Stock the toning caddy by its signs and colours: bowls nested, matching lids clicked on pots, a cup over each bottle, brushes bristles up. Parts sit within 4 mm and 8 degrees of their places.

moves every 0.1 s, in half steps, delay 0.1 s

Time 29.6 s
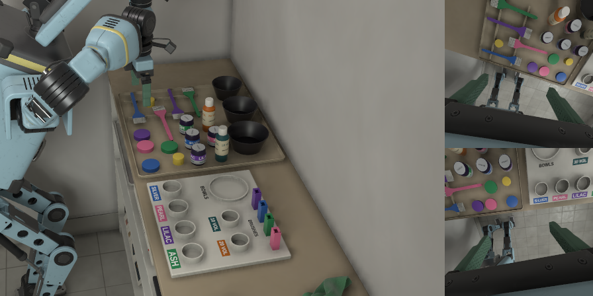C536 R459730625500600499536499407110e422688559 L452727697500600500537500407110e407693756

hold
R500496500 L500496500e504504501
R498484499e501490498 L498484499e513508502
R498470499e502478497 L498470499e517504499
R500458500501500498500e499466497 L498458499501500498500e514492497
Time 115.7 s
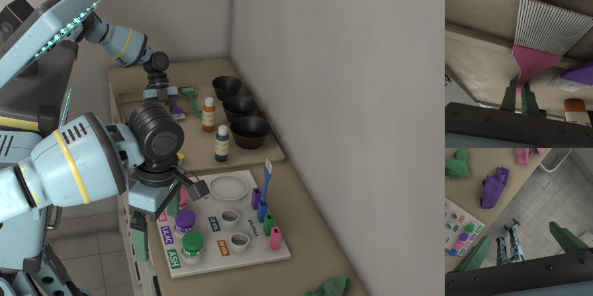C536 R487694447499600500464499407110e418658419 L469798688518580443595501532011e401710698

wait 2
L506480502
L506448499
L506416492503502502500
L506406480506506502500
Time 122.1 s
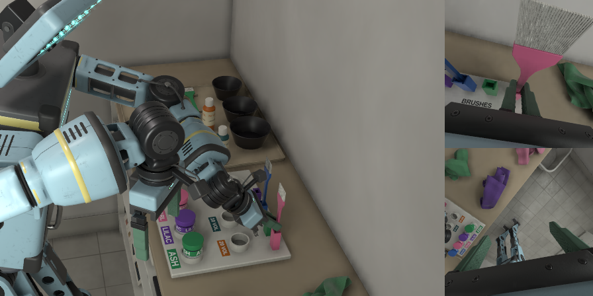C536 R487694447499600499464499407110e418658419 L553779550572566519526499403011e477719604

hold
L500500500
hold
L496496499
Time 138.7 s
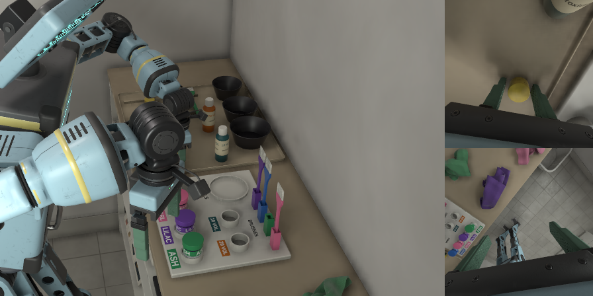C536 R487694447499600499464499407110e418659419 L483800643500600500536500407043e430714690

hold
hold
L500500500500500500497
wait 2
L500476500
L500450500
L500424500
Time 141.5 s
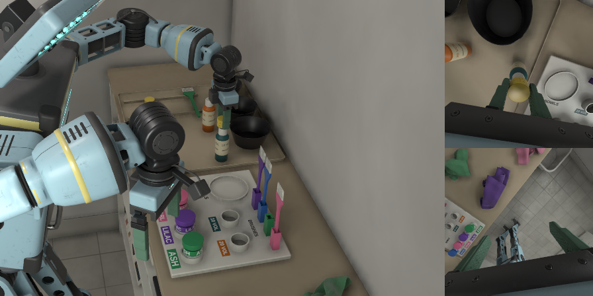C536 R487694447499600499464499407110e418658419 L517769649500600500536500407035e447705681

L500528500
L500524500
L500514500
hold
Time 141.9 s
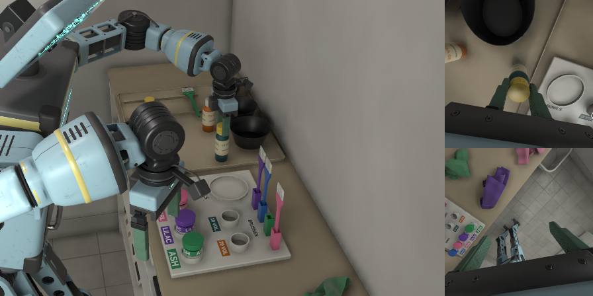C536 R487694447499600499464499407110e418659419 L517775649500600500536500407035e447707680

hold
L500500500500500500518
hold
hold
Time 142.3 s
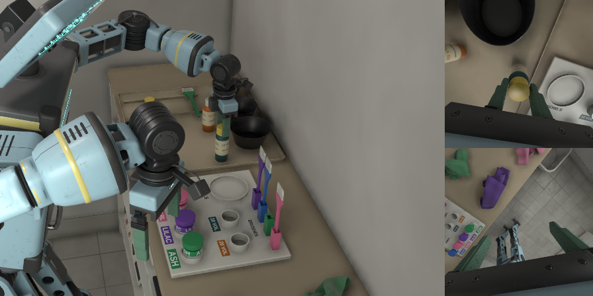C536 R487694447499600499464499407110e418659419 L517775649500600500536500407045e447707680

hold
L500502500
L500520500
L500540500
L500548500
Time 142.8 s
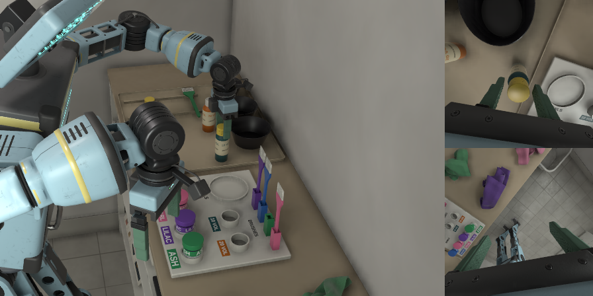C536 R487694447499600499464499407110e418659419 L517776649500600500536500407053e447707680

L502544501
L500530500
L500514500
hold
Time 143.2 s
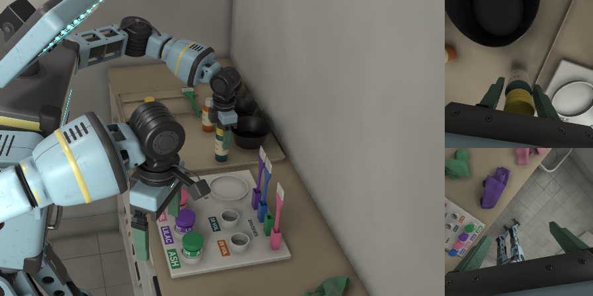C536 R487694447499600499464499407110e418659419 L517785649500600500536500407053e448711679

hold
L500500500500500500480
hold
hold
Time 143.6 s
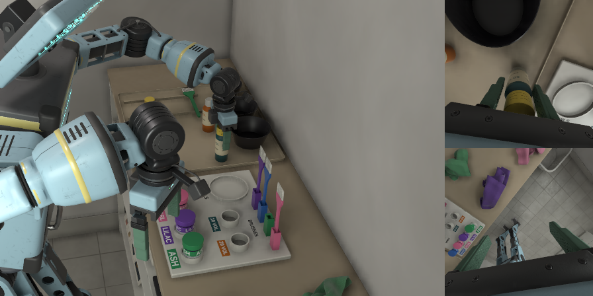C536 R487694447499600499464499407110e418659419 L517786650500600500536500407045e448711679

hold
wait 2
L500474500500500500490
L499444497
L502422479e502464501
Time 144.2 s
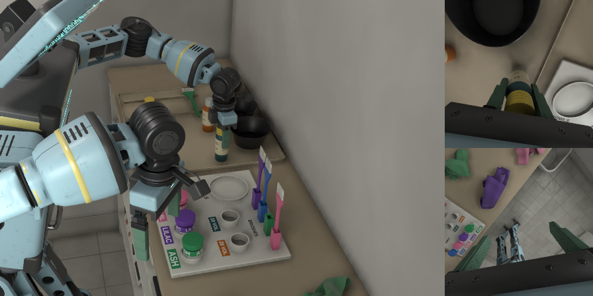C536 R487694447499600499464499407110e418659419 L517784650500600500535500406040e448711679

L503422456e514464490
L507448428e528478476
L508480405e542492463
L509498396e549500456
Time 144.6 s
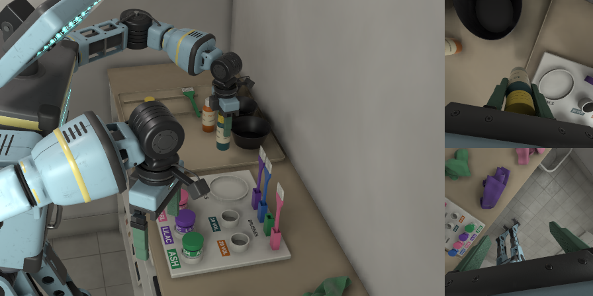C536 R487693447499600499464499407110e418658419 L518769641501600500536500407040e451704677

L510498394499500502500e549502451
L509498396e548502446
L509498396e544502441
L508500395e543502435
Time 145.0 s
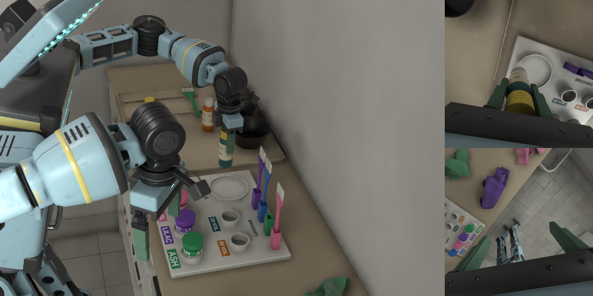C536 R487694447499600499464499407110e418659419 L520769618499600500536500407040e461705667

L508502395e543502432
L509500396e540504428
L509500396e537504423
L510498394e533502418
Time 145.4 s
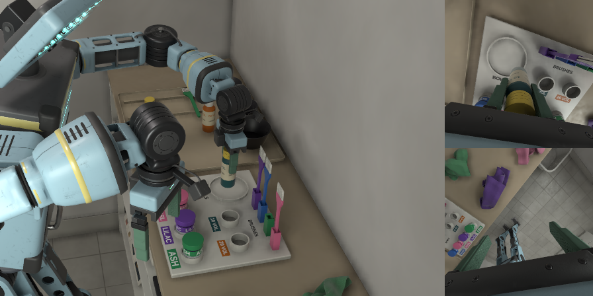C536 R487694447499600499464499407110e418659419 L522769595499600500536500407040e471705652

L508504402e527506420
L506520430497500501500e518512440
L506530463
L501524488
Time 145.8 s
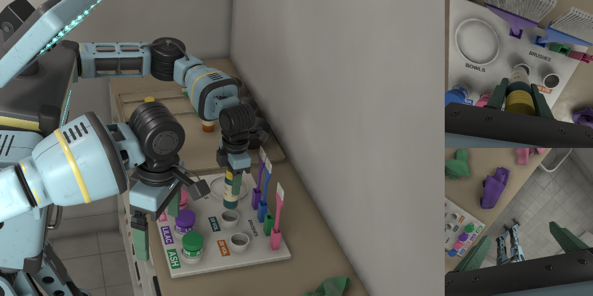C536 R487694447499600499464499407110e418658419 L524772574499600499536499407040e477708634

hold
hold
hold
L500514500
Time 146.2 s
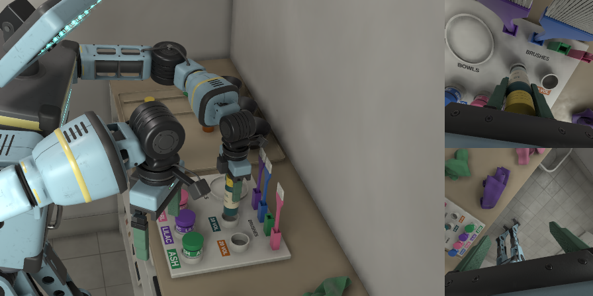C536 R487694447499600499464499407110e418658419 L524774573499600498536499407040e477708634

L497530501
L497536501
L500530500
L500526500
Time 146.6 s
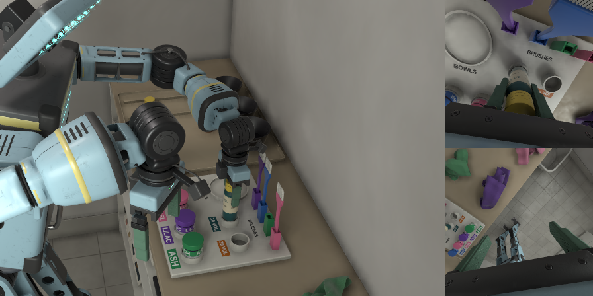C536 R487694447499600499464499407110e418658419 L523779573499600499536499407040e477711633

L498524499
L500514500
hold
L500506500500500500500
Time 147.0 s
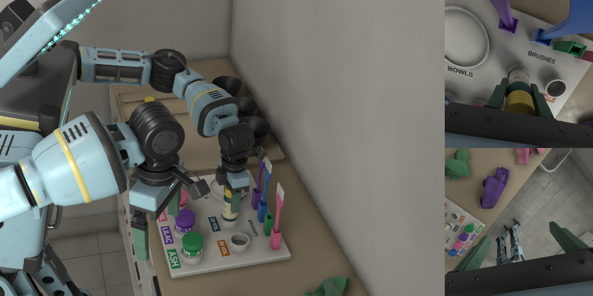C536 R487694447499600499464499407110e418658419 L523783573499600499536499407040e477713633

hold
L502500501
hold
hold
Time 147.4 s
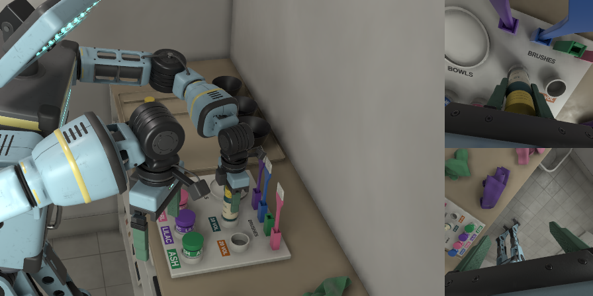C536 R487694447499600499464499407110e418658419 L523783573499600499536500407040e477713633

hold
L500500500
hold
hold
hold
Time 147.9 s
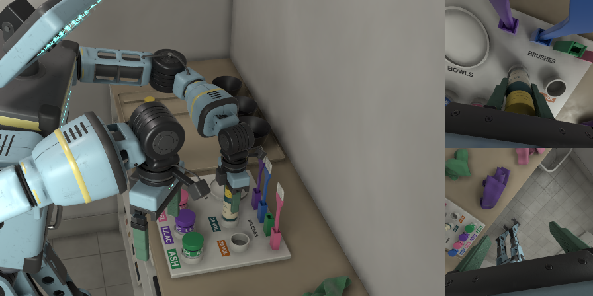C536 R487694447499600499464499407110e418658419 L523783573499600499536499407040e477714633

L500500500500500500513
hold
hold
hold
hold
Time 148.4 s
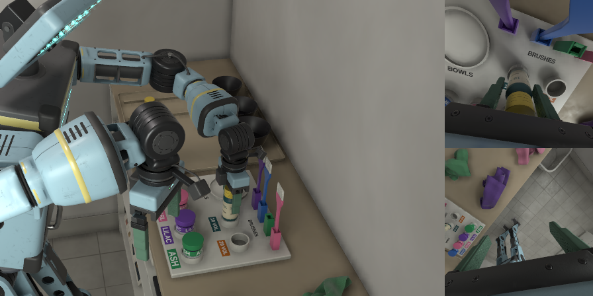C536 R487694447499600499464499407110e418658419 L523783573499600499536499407053e477714633

L500484500
L500458500
L500428500
L499406502500500500494
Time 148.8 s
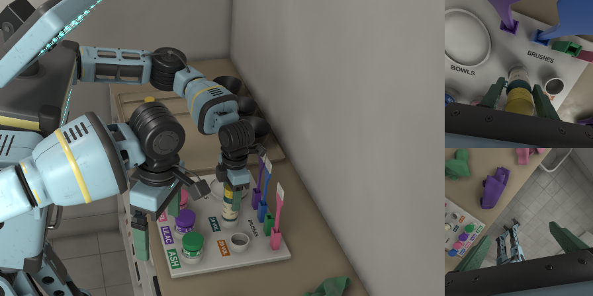C536 R487694447499600499464499407110e418658419 L523779573499600499536499407053e477712633

L489410524500506500500
L473436554500516500500e483460561
L462470583500524500500
L457498597502528501500
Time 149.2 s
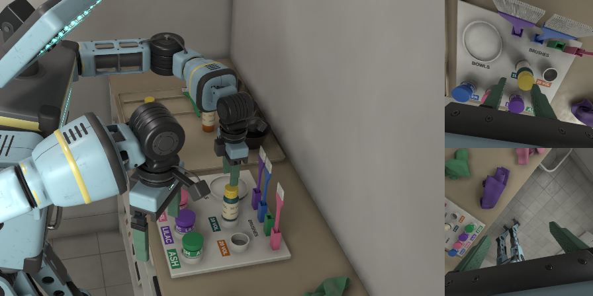C536 R487694447499600500464499407110e418658419 L521761579499600499531499405047e475702641

L455514600502530501500
L453516599502530501500
L453516599500530500500e441502585
L455518600500528500500e436500582
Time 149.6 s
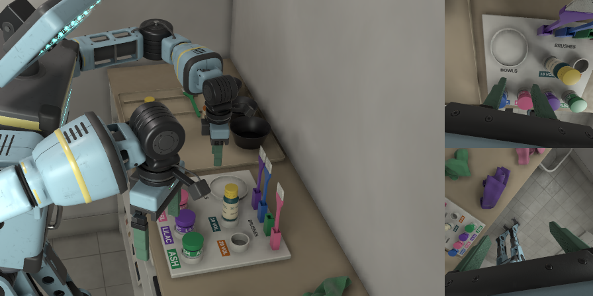C536 R487694447499600500464499407110e418658419 L511762600499600500509500400047e465703661

L454518602502528501500e430502576
L454518602502530501500e426506571
L455514600500530500500e421504565
L453518599501530503500e418504558
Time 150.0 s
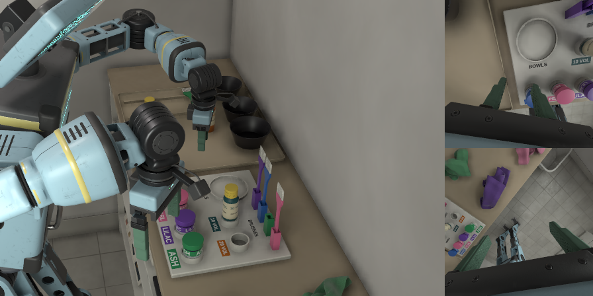C536 R487693447499600500464499407110e418658419 L501766622500600500487500401047e449703679

L455516600500530500500e415502552
L455518600500528500500
L453518599502528501500
L455514600502530501500
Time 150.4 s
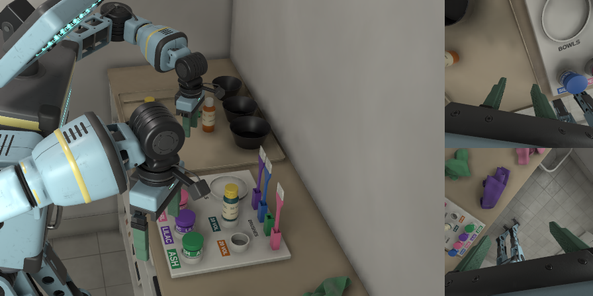C536 R487694447499600500464499407110e418658419 L491770643499600500465499406047e431704690

L453518599500530500500
L453518599500530500500
L454516602501530498500
L455516600501530498500
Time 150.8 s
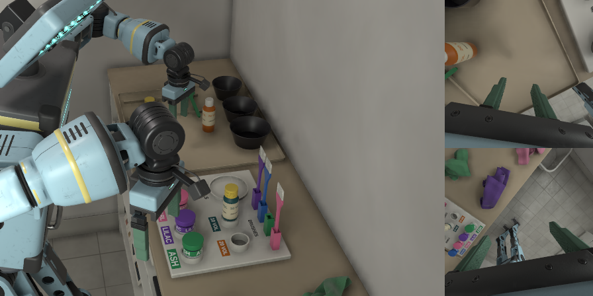C536 R487694447499600500464499407110e418658419 L481773665499600500446500416047e412705696

L455516600502530501500
L453516599502530501500
L455516600500530500500
L455518600500530500500
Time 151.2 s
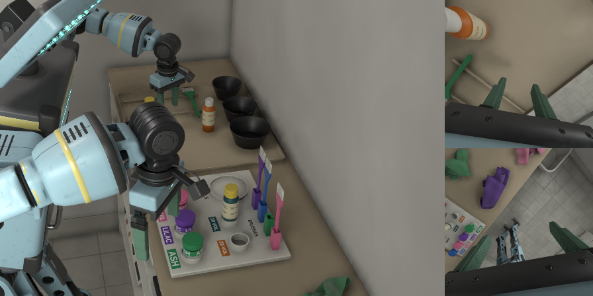C536 R487694447499600500464499407110e418658419 L471777687500600500428500430047e397704698

L455518600500530500500
L452516600500530500500e465500498
L453516599501530498500e469504499
L456518598501530498500
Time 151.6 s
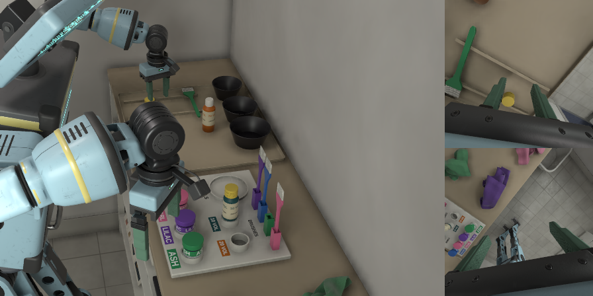C536 R487694447499600499464499407110e418659419 L461780709500600500415500448047e388703698

L466522580501524498500
L475540548502514501500
L491532521502508501500
L498516506
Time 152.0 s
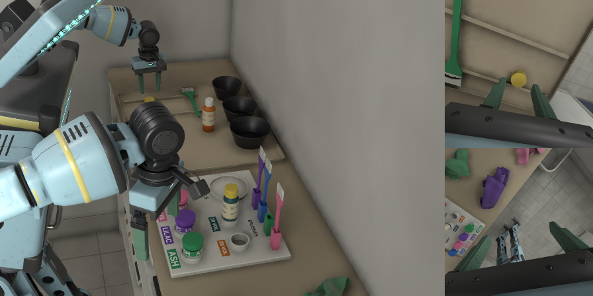C536 R487694447499600499464499407110e418658419 L453786725501600500407500463047e386704698

hold
hold
L500502500
L499522497
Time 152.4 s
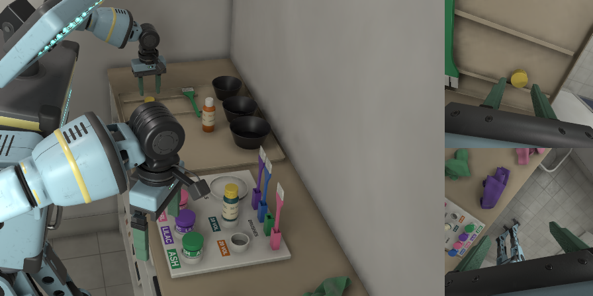C536 R487694447499600499464499407110e418658419 L453788726500600500407500465047e387704698

L499542497
L498550499
L500546500
L498530499
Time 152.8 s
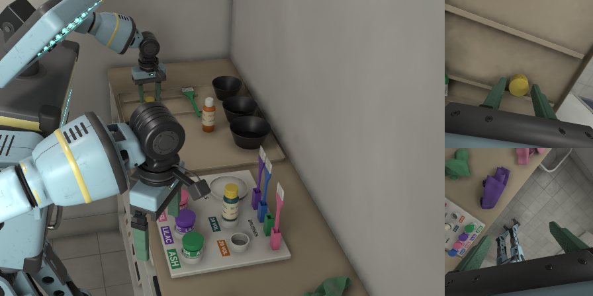C536 R487694447499600499464499407110e418658419 L452797726500600500407500464047e390705698

L501512498
L500504500
hold
hold
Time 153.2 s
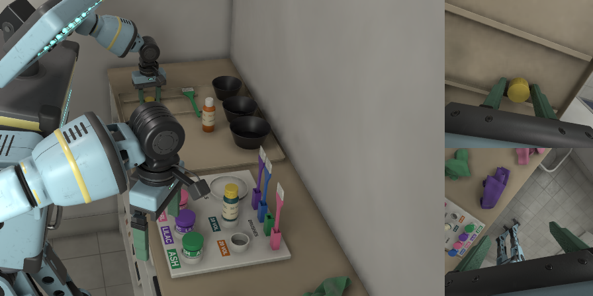C536 R487694447499600499464499407110e418658419 L452800726500600500407500464047e392705698

L500500500500498500486
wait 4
L500500500500500500497
hold
hold
L504472498
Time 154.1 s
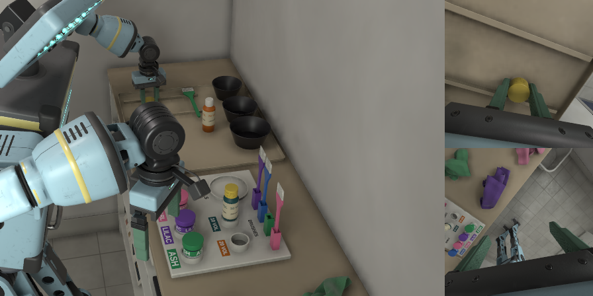C536 R487694447499600499464499407110e418658419 L452800726500600500407500464035e392705698

L510446492
L532436473
L555438457
L572442447
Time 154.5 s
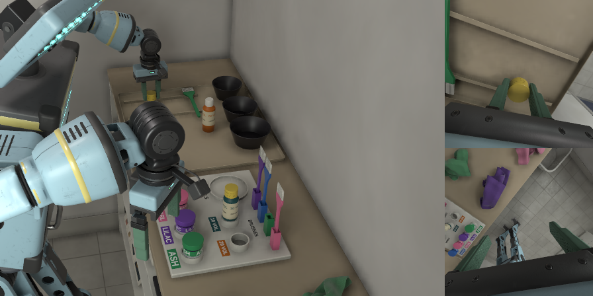C536 R487694447499600499464499407110e418658419 L455791723500600500407500463035e390704698

L575446444
L575450442
L575450442
L575450442
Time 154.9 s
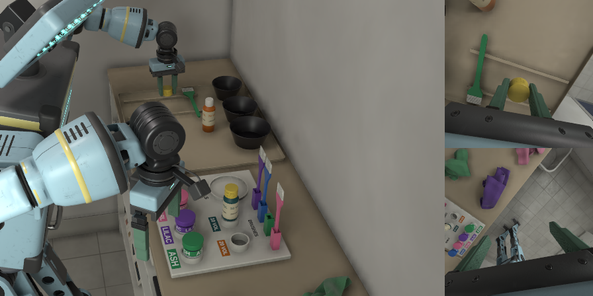C536 R487694447499600499464499407110e418658419 L471779711500600500407500464035e398704698

L575452442e562492493
L576450443
L576448443
L575454442500502500500
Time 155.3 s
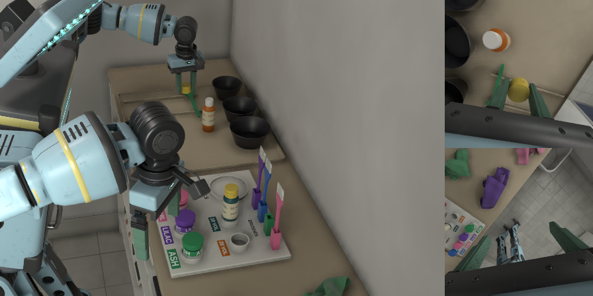C536 R487693447499600499464499407110e418658419 L488768699500600500407500464035e411703697

L570460446
L547494462
L525526481
L508526496
